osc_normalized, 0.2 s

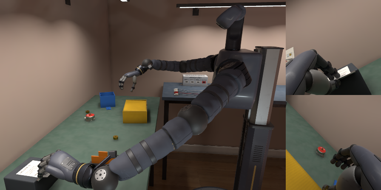R 640 -130 161, 18 30 -94, 78 54 32, 51, tips 15 14 125, 21 80 125, 4 81 125, -12 81 122, -27 83 109. L 663 625 84, 75 -22 -62, -64 -2 -77, 2, tips 15 -37 125, 21 -53 126, 4 -56 125, -13 -55 123, -28 -53 110. Base. Camera 244 1116 501, 22 -93 -28, -97 -23 0

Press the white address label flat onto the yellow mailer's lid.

[0.000, 0.000, 0.000, 0.000, 0.000, 0.000, -0.08, 0.000, 0.000, 0.000, 0.000, 0.000, 0.000, 0.000, 0.000, 0.000, 0.000, 0.000, 0.000, 0.000, 0.000, 0.000, 0.000, 0.000, 0.000, 0.000, 0.000, 0.000, 1.00, 0.006, -0.055, -0.028, -0.001, 0.025, -0.014, 0.000, 0.013, -0.012, 0.000, 0.006, -0.006, 0.000, 0.000, 0.000, 0.000, 0.000, 0.000]
